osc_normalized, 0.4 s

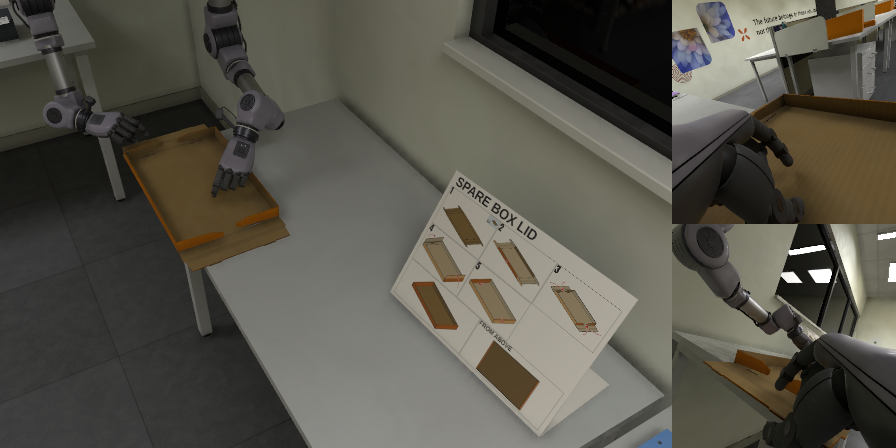R 55 -73 765, 31 64 -70, 69 36 63, 21, tips 15 21 125, 23 71 126, 5 44 74, -11 40 66, -27 38 59. L 392 33 771, -8 -37 -93, -83 54 -15, 21, tips 15 -22 124, 23 -71 126, 5 -44 74, -11 -40 66, -27 -38 59. Camera 1669 -353 1786, -66 37 -66, 49 87 0

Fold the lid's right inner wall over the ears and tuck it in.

[0.206, 0.008, 0.129, -0.060, 0.079, 0.000, 0.55, 0.000, 0.000, 0.000, 0.000, 0.000, 0.000, 0.000, 0.000, 0.000, 0.000, 0.000, 0.000, 0.000, 0.000, 0.000, 0.000, 0.000, 0.000, 0.000, 0.000, 0.000, 0.40, 0.000, 0.000, 0.000, 0.000, 0.000, 0.000, 0.000, 0.000, 0.000, 0.000, 0.000, 0.000, 0.000, 0.000, 0.000]
